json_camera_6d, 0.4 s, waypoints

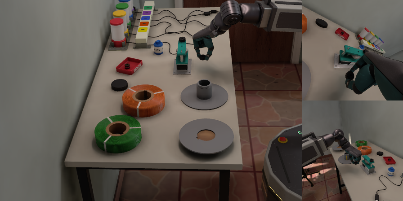R 200 -176 1781, 6 82 57, -76 -33 56, 5, tips 16 27 122, 17 61 122, 7 32 70, -8 28 64, -17 31 57. Base. Camera 954, -6 -82 -57
{"arm": {"position": [0.200, -0.176, 1.781], "rotation": [-0.644, 0.465, -0.607, -0.762, -0.327, 0.558], "gripper": 0.005, "thumb": [0.016, 0.027, 0.122], "index": [0.017, 0.061, 0.122], "middle": [0.007, 0.032, 0.070], "ring": [-0.008, 0.028, 0.064], "little": [-0.017, 0.031, 0.057]}, "base": [0.000, 0.000, 0.000]}

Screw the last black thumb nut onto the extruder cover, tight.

{"arm": {"position": [0.189, -0.190, 1.769], "rotation": [-0.476, 0.525, -0.706, -0.877, -0.226, 0.424], "gripper": 0.000, "thumb": [0.017, 0.044, 0.117], "index": [0.019, 0.044, 0.117], "middle": [0.007, 0.033, 0.071], "ring": [-0.008, 0.028, 0.063], "little": [-0.016, 0.031, 0.058]}, "base": [0.000, 0.000, 0.000]}
